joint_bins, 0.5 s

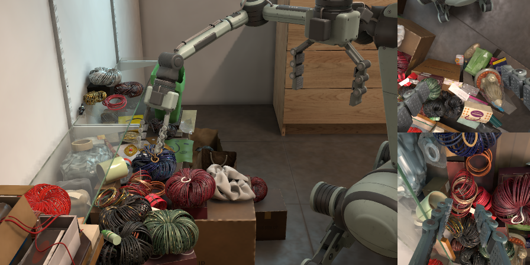R joints 25 91 -42 89 97 -48 -34, 525 -578 507, 43 6 -90, -46 88 -15, 41. L joints 113 13 -87 90 113 -98 79, 479 -50 776, 0 0 -100, 0 100 0, 116. Torso joints 71. Camera 1214 410 1089, -60 -68 -42, -74 67 -3

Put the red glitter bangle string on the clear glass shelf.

127 103 130 85 163 118 63 200 128 128 128 128 128 128 128 255 128
